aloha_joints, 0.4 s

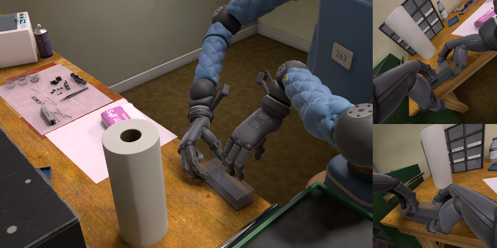R joints 30 51 -58 108 -111 14 -142, 454 -100 798, -8 80 -59, 98 17 10, 44, tips 17 14 124, 26 76 125, 6 73 124, -13 41 58. L joints 84 0 -108 111 39 -100 123, 389 -57 828, 3 0 -100, -99 -13 -3, 64, tips 17 -7 124, 27 -87 125, 6 -87 124, -16 -87 121. Torso joints 324. Camera 831 535 1477, -36 -72 -59, -88 47 -4
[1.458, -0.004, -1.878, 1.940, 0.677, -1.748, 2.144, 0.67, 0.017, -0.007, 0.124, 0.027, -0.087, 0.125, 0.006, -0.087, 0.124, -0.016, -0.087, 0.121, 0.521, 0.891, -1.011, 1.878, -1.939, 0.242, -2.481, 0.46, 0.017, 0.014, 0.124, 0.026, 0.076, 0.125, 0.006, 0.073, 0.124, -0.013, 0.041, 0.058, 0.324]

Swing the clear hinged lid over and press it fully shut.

[1.451, 0.001, -1.872, 1.932, 0.692, -1.734, 2.129, 0.71, 0.017, -0.004, 0.124, 0.027, -0.090, 0.125, 0.006, -0.091, 0.126, -0.016, -0.090, 0.121, 0.523, 0.890, -1.010, 1.879, -1.940, 0.243, -2.480, 0.31, 0.018, 0.025, 0.123, 0.026, 0.070, 0.124, 0.006, 0.068, 0.123, -0.013, 0.042, 0.057, 0.324]
